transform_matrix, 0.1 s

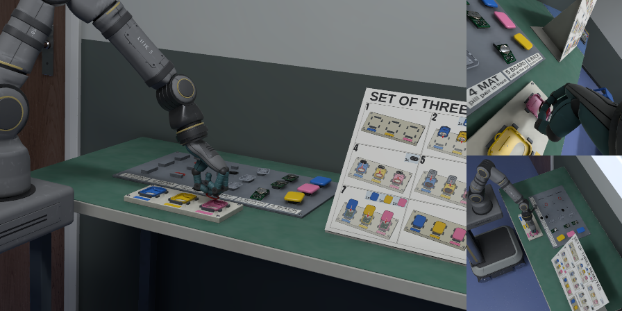R 321 -316 27, -1 15 -99, 1 -99 -15, 0, tips 15 33 90, 17 43 91, 5 38 54. Base. Camera -993 -1040 503, 86 44 -25, 47 -88 6
matrix: 1.000 0.007 -0.009 0.321 0.009 -0.988 0.153 -0.316 -0.008 -0.153 -0.988 0.027; gripper: 0.000; thumb: 0.015 0.033 0.090; index: 0.017 0.043 0.091; middle: 0.005 0.038 0.054
base: 0.000 0.000 0.000

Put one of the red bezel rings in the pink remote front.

matrix: 1.000 0.026 -0.012 0.311 0.027 -0.987 0.161 -0.322 -0.008 -0.161 -0.987 0.022; thumb: 0.015 0.036 0.088; index: 0.016 0.041 0.090; middle: 0.005 0.037 0.055
